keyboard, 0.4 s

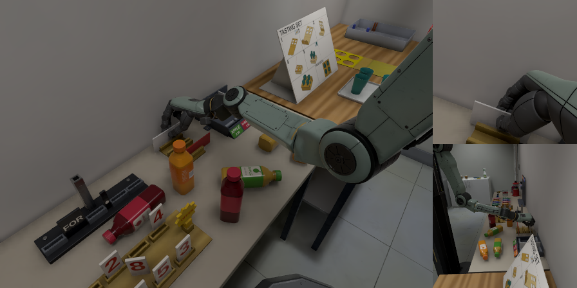R -142 547 656, -50 86 -4, -68 -36 64, 0, tips 20 45 149, 31 65 150, 8 64 149, -14 49 78. Base. Camera 606, 1 68 74, 100 -2 0

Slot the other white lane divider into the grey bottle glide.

> d5 r18 s2 e2 thumb 0 2 -1 index 0 -1 0 middle 0 -1 -1 ring 0 0 -3
